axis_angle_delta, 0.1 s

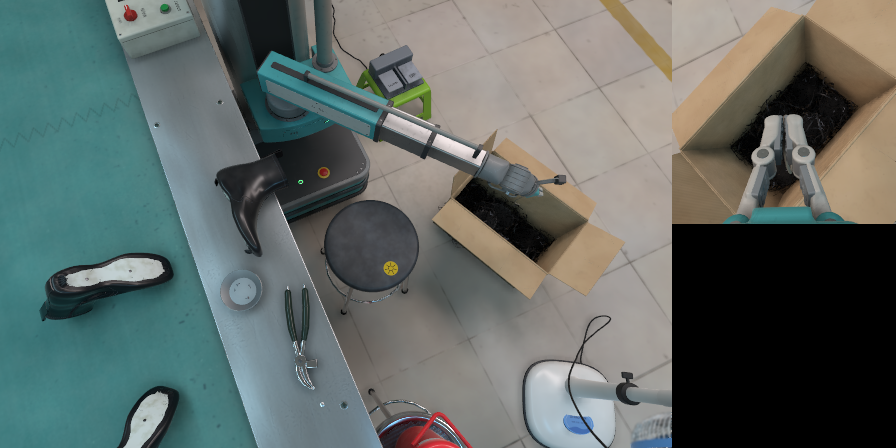R 662 602 542, 20 68 -71, 92 -37 -10, 1. Camera 864 -187 1745, -29 13 -95, 40 92 0

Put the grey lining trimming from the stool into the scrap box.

position: -0.4 2.6 -1.8; rotation: -0.87 0.00 0.49 9.1; gripper: 0.0
